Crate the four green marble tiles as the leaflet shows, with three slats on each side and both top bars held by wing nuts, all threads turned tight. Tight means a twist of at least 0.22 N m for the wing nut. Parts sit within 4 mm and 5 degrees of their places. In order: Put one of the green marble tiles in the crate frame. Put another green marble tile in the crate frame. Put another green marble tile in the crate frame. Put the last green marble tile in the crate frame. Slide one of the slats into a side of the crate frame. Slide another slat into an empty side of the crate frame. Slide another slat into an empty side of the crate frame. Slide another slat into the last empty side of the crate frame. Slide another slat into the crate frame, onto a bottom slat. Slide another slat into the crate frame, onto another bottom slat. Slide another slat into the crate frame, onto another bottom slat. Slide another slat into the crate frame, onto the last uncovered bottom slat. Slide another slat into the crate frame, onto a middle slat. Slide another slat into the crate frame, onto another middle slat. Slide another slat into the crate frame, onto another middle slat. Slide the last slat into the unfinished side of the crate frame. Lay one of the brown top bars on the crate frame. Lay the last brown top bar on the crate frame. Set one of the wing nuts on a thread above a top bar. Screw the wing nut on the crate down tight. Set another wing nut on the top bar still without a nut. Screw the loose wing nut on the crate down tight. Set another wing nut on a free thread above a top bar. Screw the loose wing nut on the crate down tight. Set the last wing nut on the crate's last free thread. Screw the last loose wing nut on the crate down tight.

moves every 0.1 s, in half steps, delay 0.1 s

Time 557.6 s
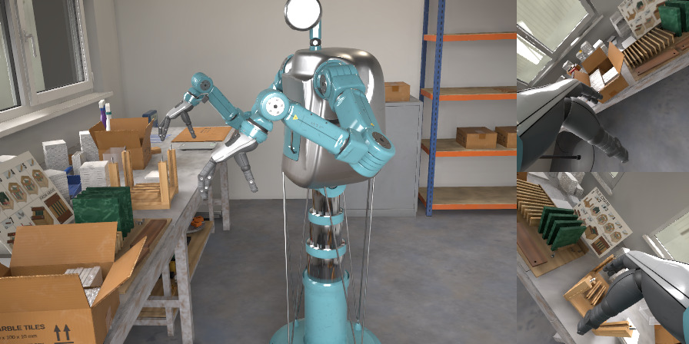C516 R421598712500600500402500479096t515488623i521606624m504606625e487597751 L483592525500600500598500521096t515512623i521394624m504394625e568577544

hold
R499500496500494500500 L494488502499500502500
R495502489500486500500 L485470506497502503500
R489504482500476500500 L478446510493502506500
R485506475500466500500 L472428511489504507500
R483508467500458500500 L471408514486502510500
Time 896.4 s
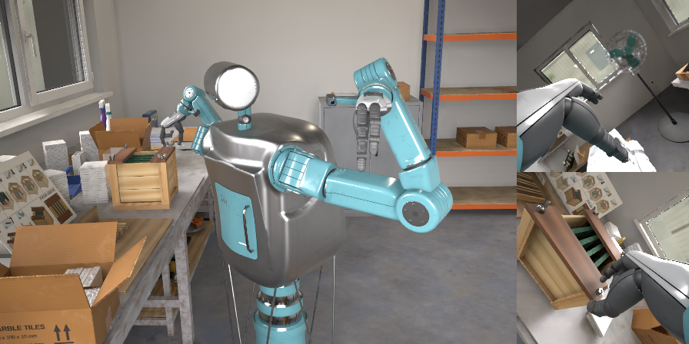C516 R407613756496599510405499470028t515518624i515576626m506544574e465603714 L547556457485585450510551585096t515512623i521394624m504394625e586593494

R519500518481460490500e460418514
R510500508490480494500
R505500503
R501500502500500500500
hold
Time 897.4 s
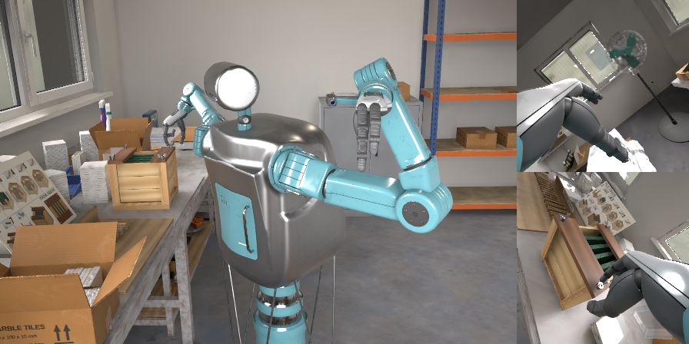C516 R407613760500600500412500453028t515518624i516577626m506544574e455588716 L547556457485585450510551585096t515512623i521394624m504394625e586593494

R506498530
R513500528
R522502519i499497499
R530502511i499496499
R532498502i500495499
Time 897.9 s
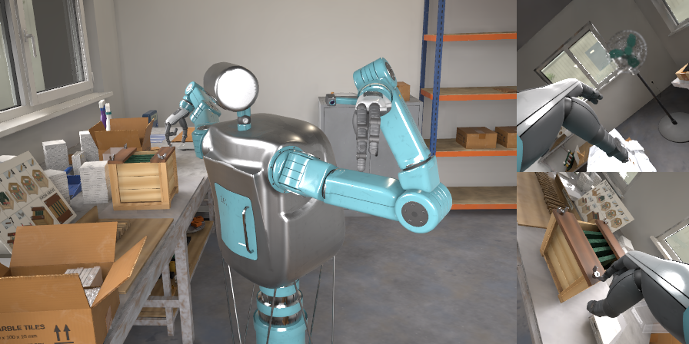C516 R410613765499600500412500453029t515518624i514580625m506544574e449579714 L547556457485585450510551585096t515512623i521394624m504394625e586593494

R531500492i500494499
R524502479i501494500
R516502473i501495500
R504502468
R494502469
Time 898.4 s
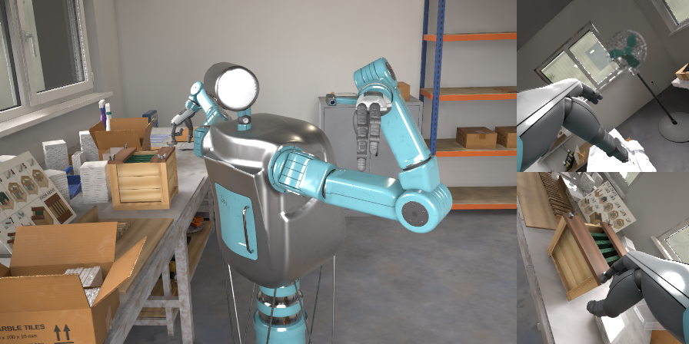C516 R415613761500600500411500453026t515518624i515573625m506543574e461589716 L547556457485585450510551585096t515512623i521394624m504394625e586593494

R483502475i501500500
R475502482i501502501
R471502491i500504501e494494502
R469500502i500505501e486482502
R474500513i500506501
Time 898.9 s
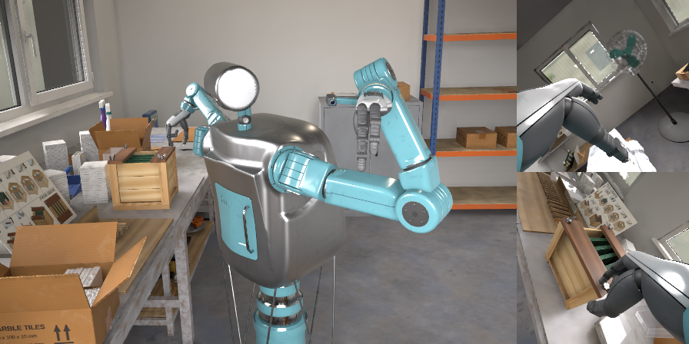C516 R410613757500600500412500453025t515518624i516571625m506543574e461591716 L547556457485585450510551585096t515512623i521394624m504394625e586593494

R477500523i499507500
R487500530
R496502532i498504500
R509502529
R519502524
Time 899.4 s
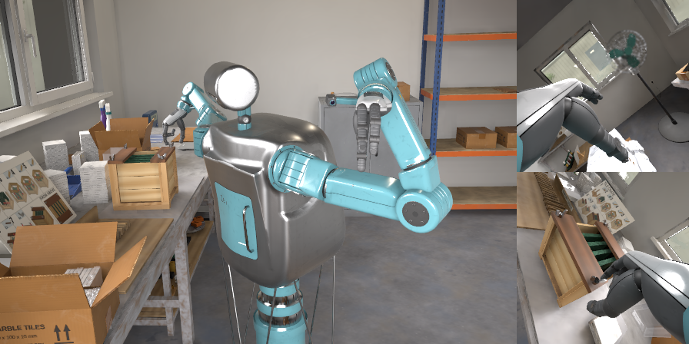C516 R407613763499600500412499453030t515518624i515581626m506544574e451582715 L547556457485585450510551585096t515512623i521394624m504394625e586593494

R525502516i499497500
R529500507i499495499
R531498498i500494499
R528500487i501493499
R521500476i501493500
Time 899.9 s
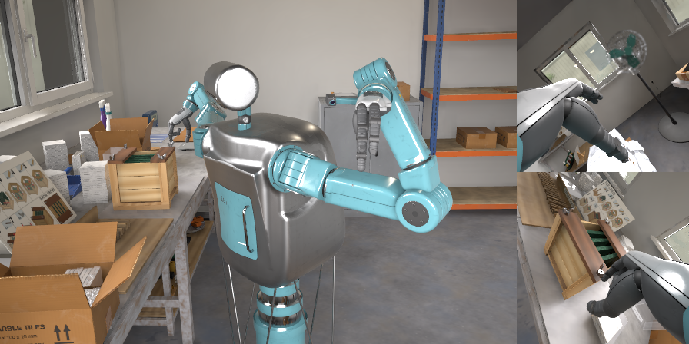C516 R414613764500600500412500453029t515517624i514579625m506544574e456583716 L547556457485585450510551585096t515512623i521394624m504394625e586593494

R511502470i501494500
R500502469i502495500
R490502470
R479500476i501500501
R474502486i500503501
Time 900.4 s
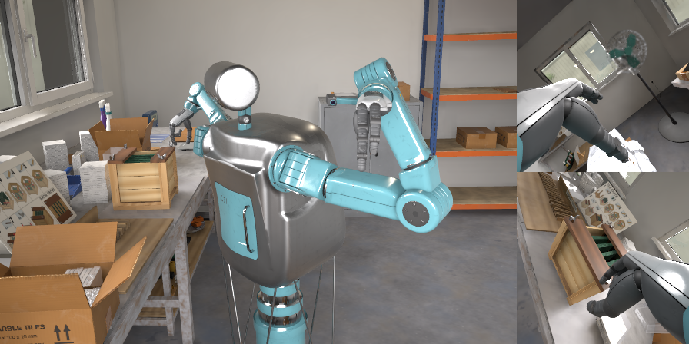C516 R414613758500600500411500453025t515517624i516570625m506543574e463592715 L547556457485585450510551585096t515512623i521394624m504394625e586593494

R470502495i500505501
R470502506i500506500
R475500517i500507500
R481500523i499507500
R490502519
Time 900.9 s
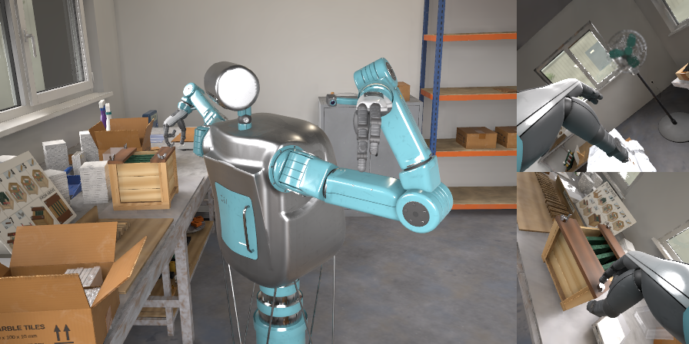C516 R408613759500600500412500453027t515518624i517576625m506544574e457589716 L547556457485585450510551585096t515512623i521394624m504394625e586593494

Ri498504500
Ri498501500
hold
Ri499498500
hold
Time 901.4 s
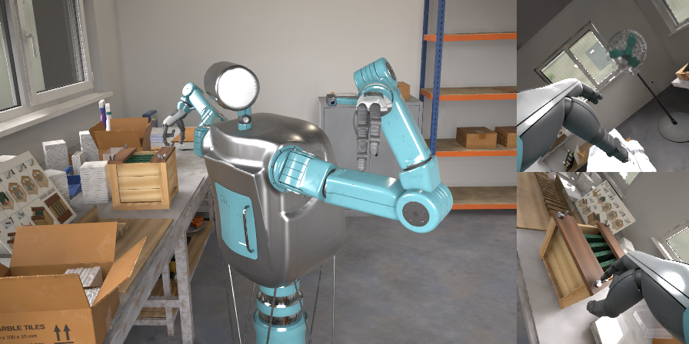C516 R407613760500600500412500453029t515517624i515580625m506544574e455588716 L547556457485585450510551585096t515512623i521394624m504394625e586593494

R501500502i499497500
Ri499497500
Ri499496500
Ri500496500
hold
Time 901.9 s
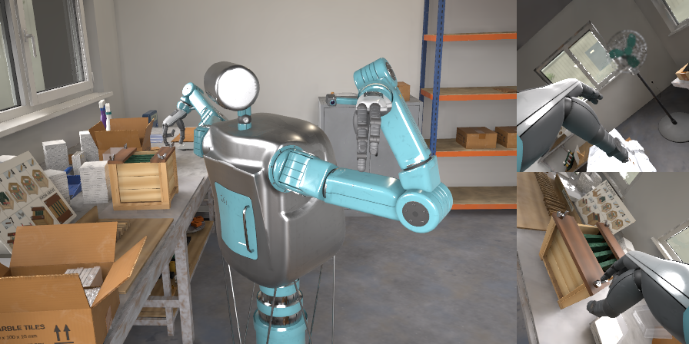C516 R407613760500600500412500453029t515517624i514578626m506544574e455588716 L547556457485585450510551585096t515512623i521394624m504394625e586593494

Ri500496500
R503500510
R504500522
R509500527i500495499
R518502522
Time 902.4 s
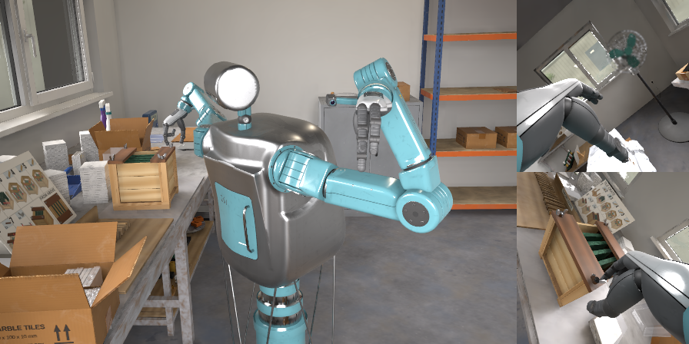C516 R408613763499600500412499453028t515517624i515578626m506544574e451582715 L547556457485585450510551585096t515512623i521394624m504394625e586593494

R527500516
R531500507i501495499
R530500494
R527500483
R518500475i501497500
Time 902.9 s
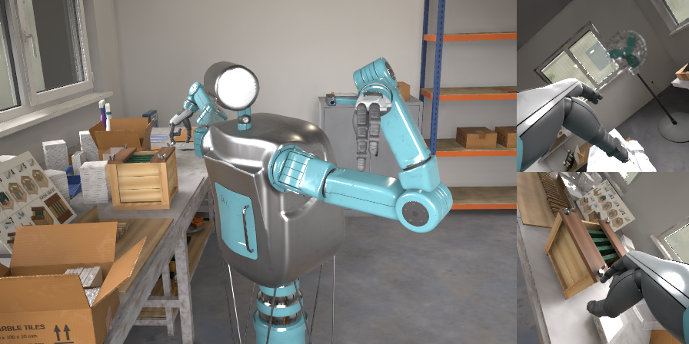C516 R414613764500600500412500453027t515517624i515574625m506544574e457585716 L547556457485585450510551585096t515512623i521394624m504394625e586593494

R509500471i501498500
R496502470i501500500
R485502473i501501501
R476502479i500503501
R472500489i500504501
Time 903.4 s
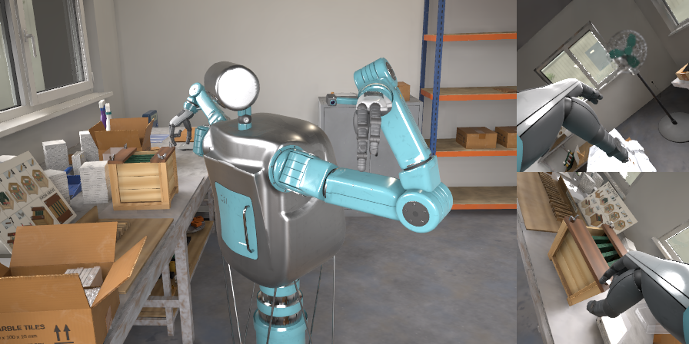C516 R413614758500600500412500453025t515517624i516571625m506544574e463593715 L547556457485585450510551585096t515512623i521394624m504394625e586593494

R469500500i500505501
R470502510i499506500
R476500521i499506500
R485500529i499505500
R496500532i498504500
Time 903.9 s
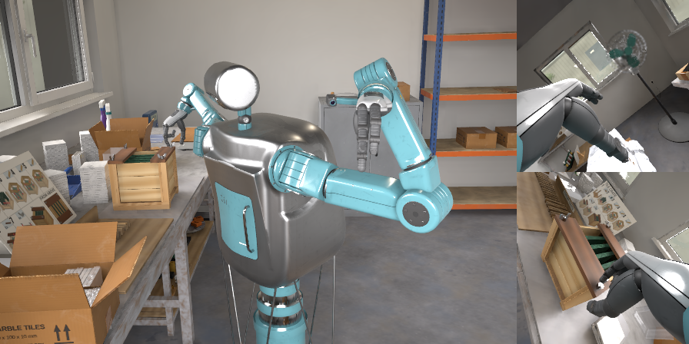C516 R407613760500600500412500453028t515517624i516578626m506544574e455588716 L547556457485585450510551585096t515512623i521394624m504394625e586593494

R506502531
R519502526
R527500518i499497500
R531498507i500495500
R530500496i501493500
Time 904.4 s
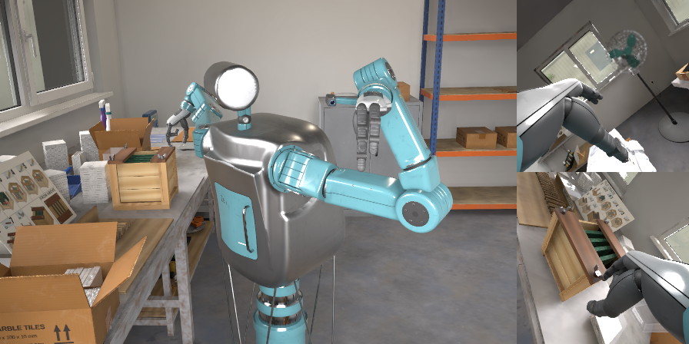C516 R411614765499600500412499453031t515517624i514582626m506544574e451581715 L547556457485585450510551585096t515512623i521394624m504394625e586593494

R525500485i501492500
R518500475i501492500
R510502468
R500502467i502496499
R487502472
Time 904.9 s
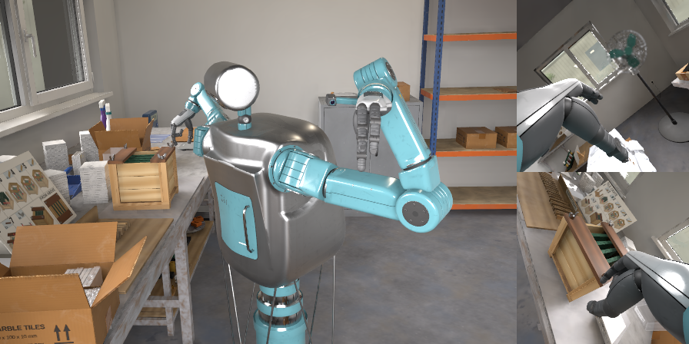C516 R415614760500600500411500454026t515517624i515573625m506543574e462592716 L547556457485585450510551585096t515512623i521394624m504394625e586593494

R476502479e504510499
R470502489i500503501e496498499
R468500498i500505501e486486502
R472500511i500506501e478474502
R477500523i499507501
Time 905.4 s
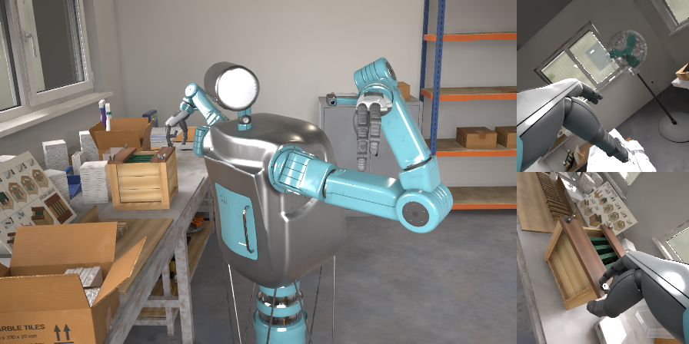C516 R409614758500600500412500453025t515518624i517572625m506544574e460591716 L547556457485585450510551585096t515512623i521394624m504394625e586593494

R485502521t500506500i499496500
R491502513502500499500t500511500i498501500
R493502504503502495500t500512500
R493502496506502492500t500499500i499498500
R487502491508502490500t500499499i500492499m500500499
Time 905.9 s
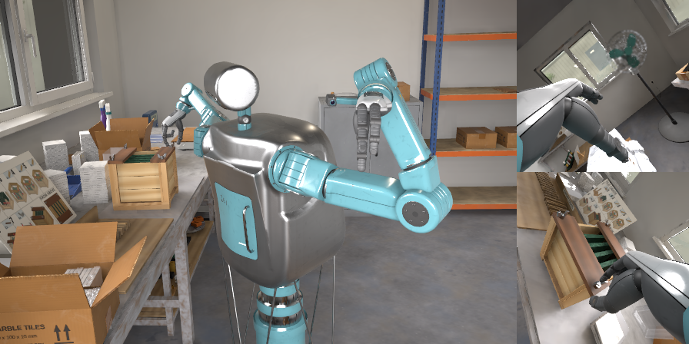C516 R406614760503600502412503453017t515527624i515575626m506544574e456588716 L547556457485585450510551585096t515512623i521394624m504394625e586593494

R487502489507500488500t501503498i501489498m500500497
R487500489505500488500t501509498i501488498m500500497
R489500490504500491500m500500497
R492500494502500493500i500495499m500500497
R497500497t500504499i500496499m500500497
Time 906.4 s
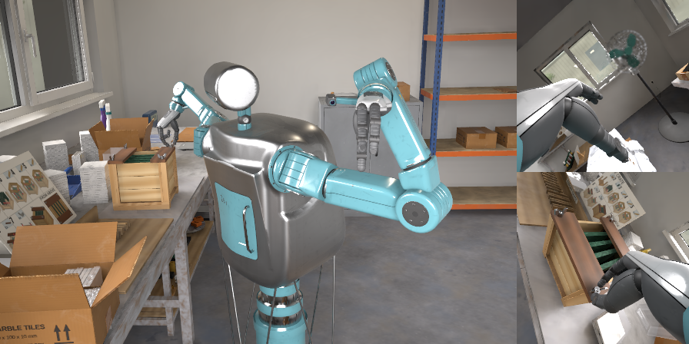C516 R404614757512599506412513454004t516533622i516561623m506544570e455588716 L547556457485585450510551585096t515512623i521394624m504394625e586593494

Rm500500497
Rt500502500m500500497
Rt500499501i500502501m500500497
Rt500498501m500501498
Rt500500501m500501500
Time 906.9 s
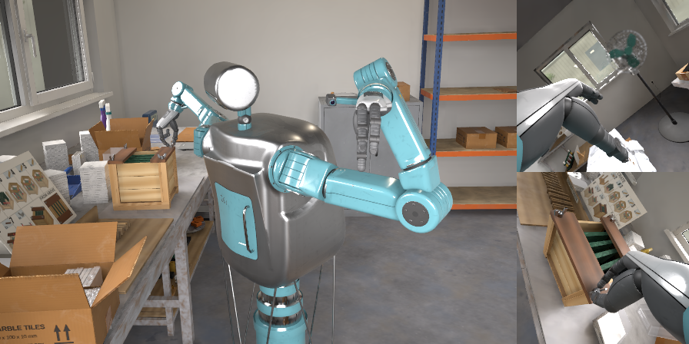C516 R404614757512599506412514454005t515533623i516560624m506544565e455588716 L547556457485585450510551585096t515512623i521394624m504394625e586593494

Rt500501500i499499500
Rt500503500i500498500
Rt500504499i500496499m500500499
Rt500505499i500496499m500500498
hold
Rt501504499i501496499
Rt501501500i500499500
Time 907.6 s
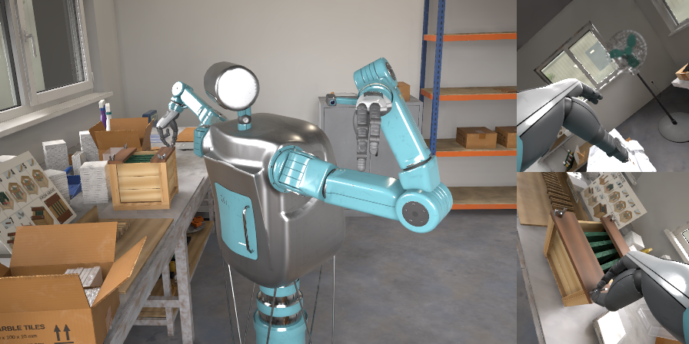C516 R404614757512599506412514454002t515535623i516559624m506544564e455588716 L547556457485585450510551585096t515512623i521394624m504394625e586593494

Rt501500500i500500501m500500501
Rm500500502
Rt501501500i500499500
Rt501502500i500498499m500500502
Rt501501500m500500502
Ri500499500
